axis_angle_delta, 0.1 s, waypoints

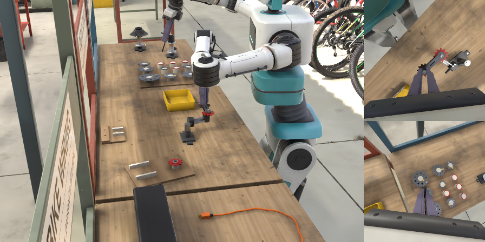R 526 -443 215, 32 -13 -94, -35 -94 2, 4. L 336 73 95, 0 0 -100, 40 92 0, 15. Base. Camera 346 1775 799, 4 -91 -42, -100 -4 -2

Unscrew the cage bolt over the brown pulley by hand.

right position: 0.0 0.0 0.0; gripper: 0.0
left position: 0.0 0.0 0.0; rotation: 0.01 0.00 -1.00 10.8; gripper: 0.0
base: 0.0 0.0 0.0
